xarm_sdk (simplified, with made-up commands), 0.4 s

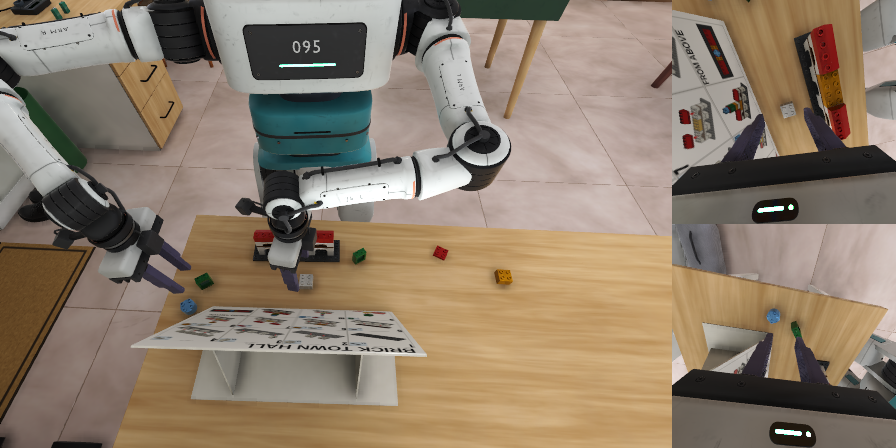R 399 -295 109, 1 20 -98, -100 7 0, 41. L 386 -45 93, 0 0 -100, -97 25 0, 73. Base. Camera 706 16 741, -56 4 -83, 6 100 1
right.set_servo_cartesian([399.0, -295.2, 109.5, -179.9, 11.3, -94.0])
right.set_gripper_position(275)
left.set_servo_cartesian([385.6, -44.7, 92.5, -179.9, 0.0, -104.5])
left.set_gripper_position(488)
base.move(0.0, 0.0, 0.0)

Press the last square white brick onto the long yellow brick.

right.set_servo_cartesian([399.0, -295.4, 109.6, -179.9, 11.3, -94.0])
left.set_servo_cartesian([379.8, -32.6, 66.5, -180.1, 0.3, -94.9])
